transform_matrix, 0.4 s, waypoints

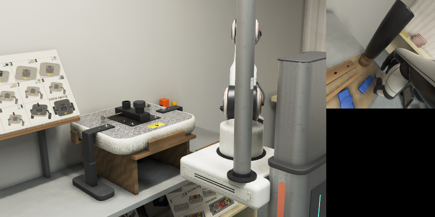R 428 -549 30, 1 -4 -100, 35 -94 4, 17, tips 24 39 154, 24 94 157, 9 61 105, -14 57 94, -30 55 85. Base. Camera -692 1026 748, 72 -64 -27, -67 -74 -3
matrix: 0.938 0.347 0.013 0.428 0.347 -0.937 -0.039 -0.549 -0.002 0.041 -0.999 0.030; gripper: 0.017; thumb: 0.024 0.039 0.154; index: 0.024 0.094 0.157; middle: 0.009 0.061 0.105; ring: -0.014 0.057 0.094; little: -0.030 0.055 0.085
base: 0.000 0.000 0.000

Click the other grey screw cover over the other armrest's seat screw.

matrix: 0.938 0.345 0.015 0.428 0.346 -0.937 -0.043 -0.549 0.000 0.045 -0.999 0.012; index: 0.024 0.093 0.156; little: -0.030 0.055 0.084
